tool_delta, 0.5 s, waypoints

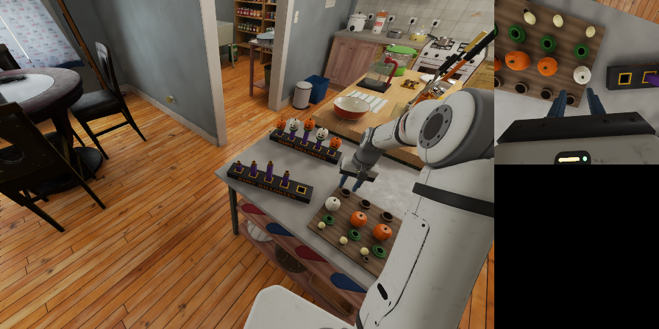R 390 585 468, -1 100 0, -92 -1 38, 38. Base. Camera 745, 0 71 71, 100 0 0

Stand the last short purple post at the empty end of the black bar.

R520296503501500497500 B500500500
